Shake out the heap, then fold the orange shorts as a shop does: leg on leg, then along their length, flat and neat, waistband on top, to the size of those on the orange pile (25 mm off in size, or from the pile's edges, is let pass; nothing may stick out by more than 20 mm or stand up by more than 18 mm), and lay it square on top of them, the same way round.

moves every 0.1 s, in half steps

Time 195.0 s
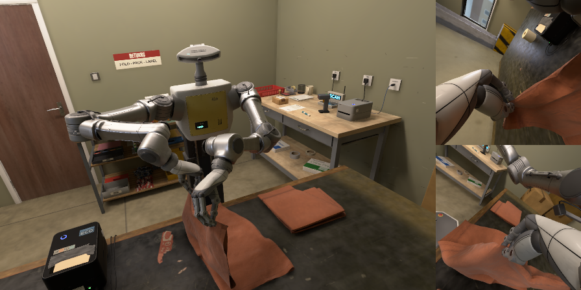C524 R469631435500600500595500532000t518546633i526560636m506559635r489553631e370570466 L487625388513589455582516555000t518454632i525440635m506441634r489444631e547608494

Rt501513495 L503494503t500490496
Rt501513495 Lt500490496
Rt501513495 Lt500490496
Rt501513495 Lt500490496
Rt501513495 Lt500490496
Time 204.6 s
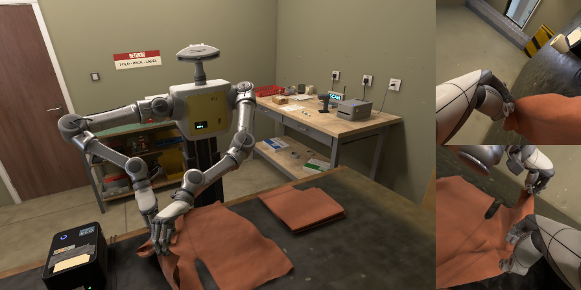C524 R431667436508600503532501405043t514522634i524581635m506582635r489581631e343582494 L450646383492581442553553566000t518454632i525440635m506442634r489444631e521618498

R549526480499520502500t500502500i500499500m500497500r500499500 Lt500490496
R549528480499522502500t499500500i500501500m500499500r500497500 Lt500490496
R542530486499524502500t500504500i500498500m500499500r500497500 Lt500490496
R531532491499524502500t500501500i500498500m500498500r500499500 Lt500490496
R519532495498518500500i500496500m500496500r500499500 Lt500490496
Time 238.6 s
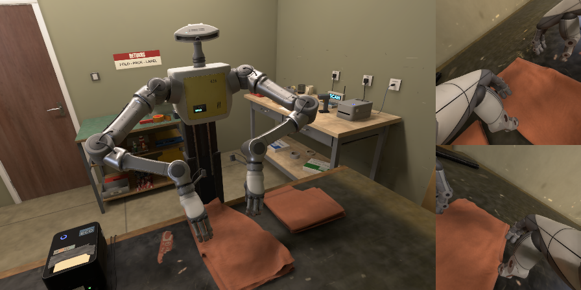C524 R478663419511599505535500406059t512513634i525588635m507588635r489589631e379597469 L522659442484598513488485598053t513484634i525415635m507414635r489414631e596589517

L570468473477462491500e513534528
L554474483482472492500e509524521
L535482492486482495500e503516512
L516490498493490497500
L504496501
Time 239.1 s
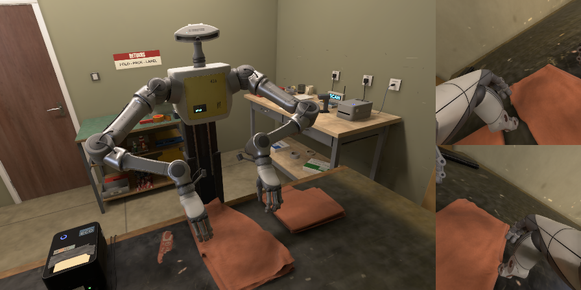C524 R478663419511599505535500406059t512513634i525588635m507588635r489589631e379597469 L535653437488599496465500594053t513484634i525415635m507414635r489414631e599595523

hold
hold
hold
R501504504 L495512503t500503500i500497500m500497500r500497500
R501512504i500501500m500501500 L487524505i500496500r500496500
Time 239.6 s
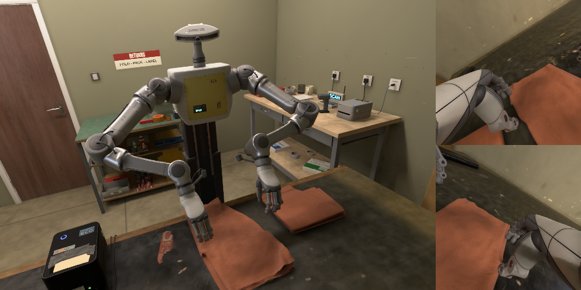C524 R478664419511599505535500406059t512513634i525588635m507588635r489589631e379597470 L534655437488599496465500594056t513485634i525413635m507413635r489413631e598595523

R501520506 L482536504
R503522505t500499500 L480538503i500499500r500499500
R503524505 L481544505t500501500i500499500m500499500r500499500
R501526504498502499500m500501500r500501500 L481546505t500501500i500499500r500499500
R501528504 L481548505t500501500m500499500e477526497
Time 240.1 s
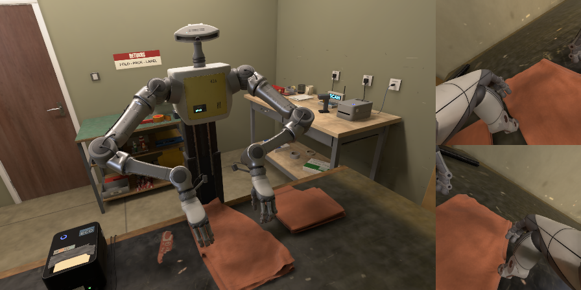C524 R478670420512599504535500406061t512513634i525589635m507590635r489590631e380602471 L529666437488599496465500594060t512487634i525411635m507411635r489410631e593603523

R503530505t500499500i500501500r500501500 L481548505t500501500i500499500m500499500r500499500
R503530505 L482546504
R501530504t500499500i500501500m500501500r500501500 L485546506t500501500i500499500m500499500r500499500
R501530504 L489542505
R501530504 L493540504
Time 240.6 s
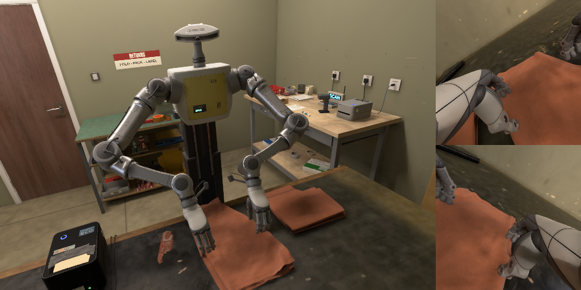C524 R478679420512599504535500406063t512512634i525590635m507591635r489591631e382607473 L525678438488599496465500594062t512488634i525410635m507410635r489409631e588610523

R501528504 L496534501
R500526502 L499532502e485512499
R503524503 L499528502
R500524502 L500524502
R501522504 L500520502
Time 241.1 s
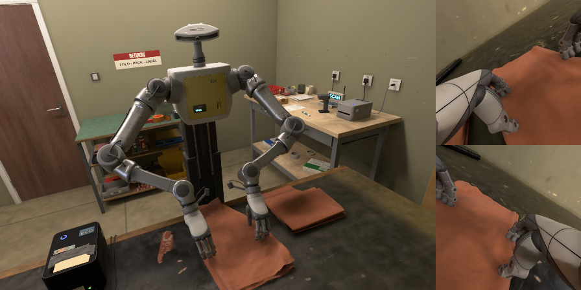C524 R478686420512599504535499406063t512512634i525590635m507591635r489591631e384612475 L525686437489599496465500594062t512488634i525410635m507410635r489409631e584614524

R500518502 L500516502
R503512503e509504496 L501514504
R500510502 L501510504
hold
R500502502 L500500502
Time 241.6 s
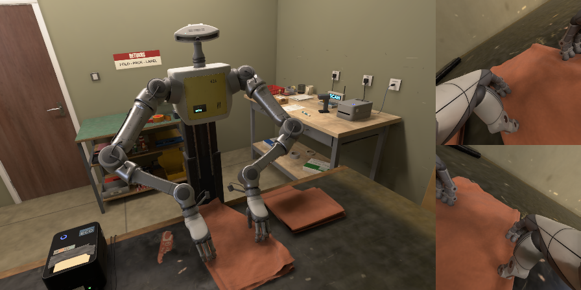C524 R478689420512599504535499406063t512512634i525590635m507591635r489591631e385613476 L525689438488599496465500594062t512488634i525410635m507410635r489409631e583616525

hold
hold
R500502502 L500504502
R500506502t500502500i500498500m500498500r500498500 L500506502t500498500i500502500m500501500r500502500
Rt500504500m500499500r500495500 Lt500495500r500505500
Rt501511499i500494500m500497500r500494500 Lt501488499i500506500m500503500r500506500
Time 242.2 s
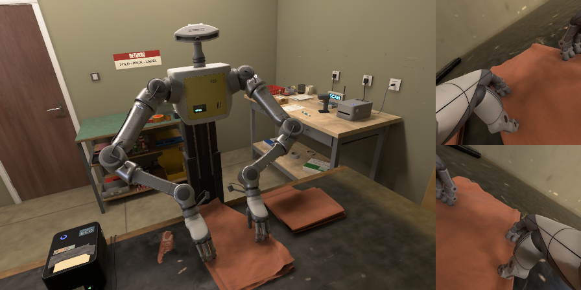C524 R478689420512599503535499406062t512512634i525589635m507590635r489590631e385613476 L525689438489599495465500594062t512488634i525410635m507410635r489410631e583616525

Rt501518498i499491499m500495499 Lt501482498i499509499m500505500
Rt501519498i499491499m500494500r500497500 Lt501483498i499510499m500507500r500504500
Rt501516498i499492499m500492500r500495500 Lt500488498i500508499m500508500r500506500
Rt500510499i500494500m499493500r500494500 Lt499495500i500505500m500508500r500507500
Rt499503500m499493500r500494500 Lt499500500r500507500
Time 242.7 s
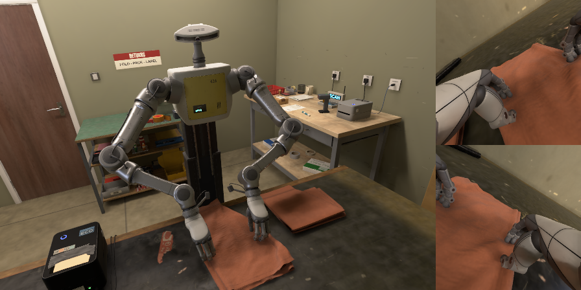C524 R479689420512599503535499406035t515531632i524578634m507585635r489582631e385614476 L525689437489599495465500594034t516469632i524422634m507415635r489418631e583616525

Rt499499500m500494500r500494500 Lt499502501m500505500r500506500
Rt499498500r500497500 Lt499503500i500499500r500503500
Rt498494501i500502500m500498500r500501500 Lt499505501i500498500m500502500r500499500
Rt498491502i501505501m500500501r500504500 Lt499508501i501496501m500500501r500497500
Rt498491502r500504500 Lt499508501r500496500
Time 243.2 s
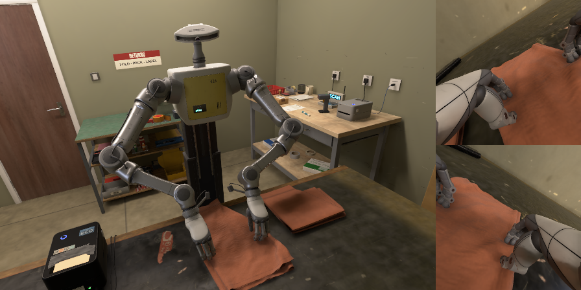C524 R479689420512599503535499406035t515528633i524577635m507581635r489578631e385614476 L525689437489599495465500594037t515473633i524422635m507419635r489422631e583616525

Rt499495501i500501501m500498501r500501500 L501504504t499503501i500500501m500503501r500499500
Ri500499500m500497500r500499500 Lt500497500i500502500m500501500r500503500
Rm500496500 Lt501489499i499505499m499502500r500504500
Lt501484497i499508498m499505499r500504500
Rt500501500i500498500r500497500 Lt501485496i499508498r500503500
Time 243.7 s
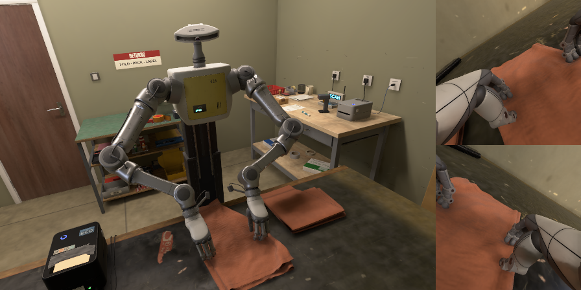C524 R479689420512599503535499406038t514525634i525578635m507580635r489579631e385613476 L525689437489599495465501594033t515471633i524424635m507419635r489423632e583616525

Rt500502500m500499500r500496500 Lt500488497i500507499m500506499r500504500
Rt500509498i500495499m500497499r500495500 Lt500494499
Rt501515497i499492498m499495499 Lt499499500i500501500m500504500r500503500
Rt501516496i499492498m499494499r500498500 Lt499502501r500504500
Rt500511497i499494499r500498500 L501502504500500500500t498504502i500498501
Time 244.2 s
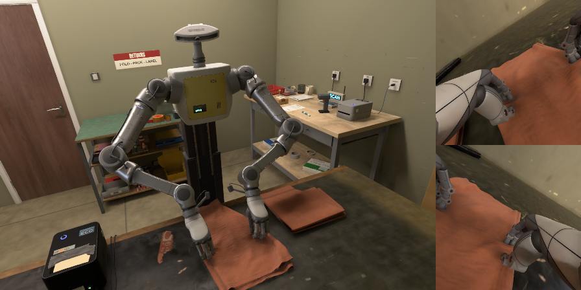C524 R479689420512599503535499406024t516534632i524571634m507577634r489574631e385614476 L524689437489599495465500594016t517460631i524432634m506424634r489427632e583616525

Rt499504499i500497500m500496500r500497500 Lt498505502
Rt499498501i500500501r500497500 Li501498501m500501501r500503500
Rt498496502r500497500 Lt499503501m500502501
L501504504
Rt499498501r500498500 Lr500502499
Rm500497500
Rt499498501r500498500
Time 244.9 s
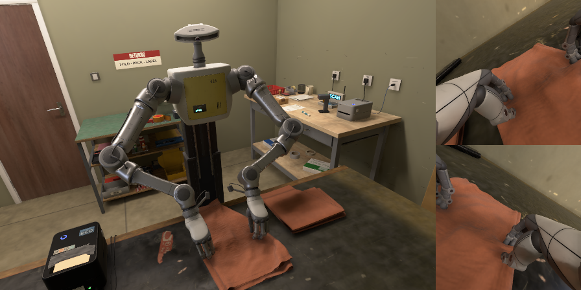C524 R479689420512599503535499406019t516536633i524569635m506574635r489568631e385614476 L525689437489599495465501594022t516465634i525430635m506425635r489432631e583616525

Rt499497501i501501500m500498500 Lt499502500
Rt499496501
hold
Ri500501501 Lt499502500
Rt499495501i500502501m500499501r500503500 Lt499504500i500498500r500498500
Rt499496501i500501501m500498501r500504500 Lt499504501i500500501m500503500r500497500
Rt500501500i500499500m500500501r500501500 Lt500499500m500501500r500499500
Rt500508498i499495498m500498499r500498500 L501504504t500492498i499504499m500502499r500501500
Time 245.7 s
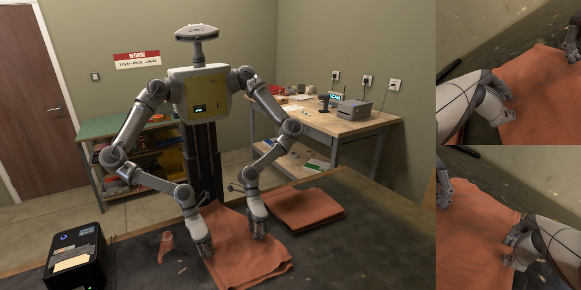C524 R479689420512599503535499406023t516533634i525570636m507574635r489570631e385613476 L525689437489599495465501594024t516468634i525429636m507425635r489430631e583616525

Rt501512497i499493498m500497499r500497500 Lt501485496i499508498m500505499r500502500
Rt501513496i499493498m500496499 Lt501486496i499508497
Rt500510497i500495499m500496499 L501502504t500490497
Rt500508497i500496499m500496499r500499500 Lt499494498i500503499m500504499r500502500
Rt500507498i500496499r500498500 Lt499495499
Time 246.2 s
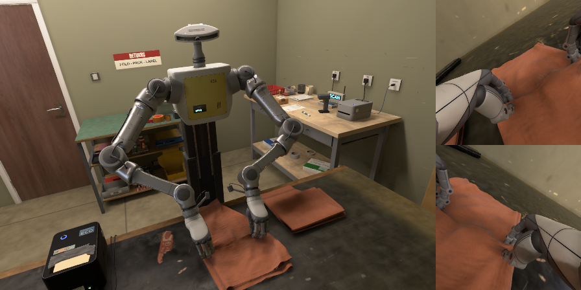C524 R478689420512599503535499406009t518543631i524564634m507571634r489568631e385614476 L524689437489599495465501594007t518455630i524436633m507428634r489432631e583616525

Rt500507498 Lt499496499m500503500
Rt500507498i499495499m500497500 Lt499495499i500504499m500503500r500501500
Rt500507498r500499500 Lt499495499m500503500r500502500
Rt500507498i499495499m500497500r500498500 Lt499495498i500505499
Rt500508497i500495498m500497499 Lt499494498i499505499m500503500r500502500
Rt500508497i500494498m500496499 Lt500494498i499506499r500502500
Rt500508497r500498500 Lt500494498m499503499
Rt500508498 Lt500493498m499503499r500502500
Rt500508497i499495499 Lt500493497i500506498m500503499
Rt500509497 Lt500493498
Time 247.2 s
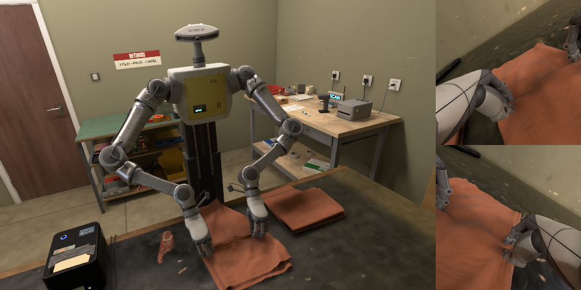C524 R478689420512599503535499406005t518544632i524563634m507568634r489564632e385614476 L524689437489599495465501594002t518454631i524437634m506433634r489436631e583616525

Rt500509497i499494499 Lt500493498r500502500
Rt500509497 Lt500493497i499506498
Rt500509496m499496499r499499500 Lt500492497m500503500
Rt500510497r499498500 Lt500493497
Rt500510497 Lt500493497
R501500504t500510497i500494498 Lt500492497
R501494504t500511496i500493498m500496499 L501496504t500492497
R500488502t500511496r500499499 L501488504t500492497r500501500
R500482502t500511496i499493498m500496499r500498500 L502482501t500492497i499507498
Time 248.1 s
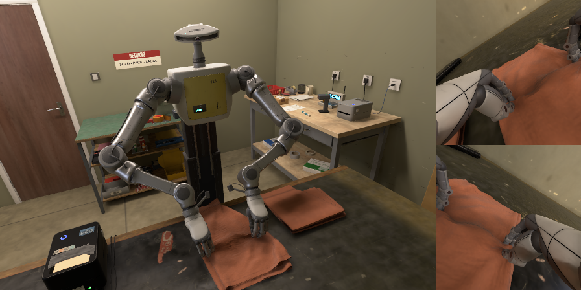C524 R479688420512599504535499406003t518545632i525561634m506566634r488562632e385613476 L525688438489599495465500594000t518452631i525438634m507435634r489437632e583616525

R500480502t500511496 L500478502t500493497r500502500e504484491
R499478504t500511496m500497499 L500478502t500493497
R501478504t500511496 L500478502t500492498m500501500
R501478504t500511496i499493497 L501478504t500492498
R500478502t500511496m500497499r500499499 L500478502t500492498i499507498
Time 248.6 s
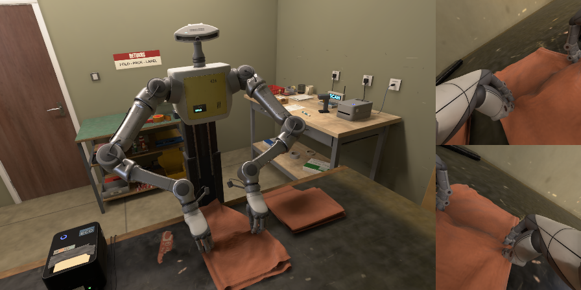C524 R479683420512599504535499406002t518545632i525561635m506565634r488561632e384610475 L524683438489599495465500594000t518452632i525438635m507437634r489439632e585613524

R500478502t500511496 L502480501t500492497i499508498m500502500r500502500
R500478502t500511496 L500480502t500492496i499509497
R500478502t500511496 L501478504t500491496m499503499
R500480502t500511496i498492498 L501480504t500491496i498509497r500501500
R500486502t500511496 L500486502t500491497
